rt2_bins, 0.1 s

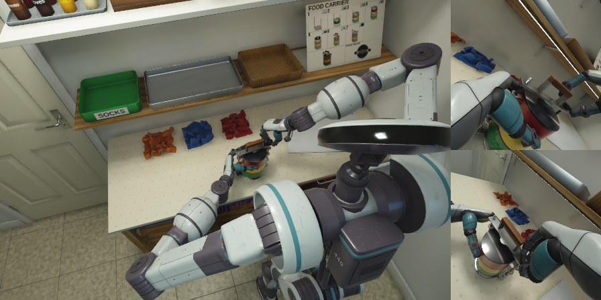R 534 -7 1019, 0 0 -100, 84 54 0, 20, tips 22 37 153, 34 77 154, 9 78 154. L 517 107 937, 20 -94 -26, -98 -21 0, 112, tips 22 6 154, 29 -128 154, 6 -126 155. Base. Camera -160 389 2036, 56 -14 -81, -27 -96 -2

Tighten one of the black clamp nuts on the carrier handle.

0 128 128 128 128 128 116 244 128 128 128 128 128 128 128 127 128 128 128 128 128 128 128 46 128 128 128 128 128 128 128 128 128 128 128 128
